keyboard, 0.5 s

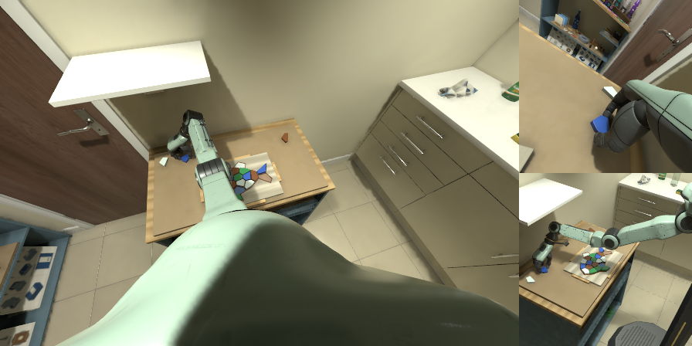R -407 750 565, 0 100 1, -99 0 -12, 22, tips 19 27 149, 20 83 150, 8 52 89, -13 48 79. Base. Camera 787, 0 85 53, 100 0 0

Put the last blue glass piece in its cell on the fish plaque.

> d3 r25 s3 x16 thumb 1 5 -1 index 1 -4 -2 middle 0 0 -7 ring 0 0 -6
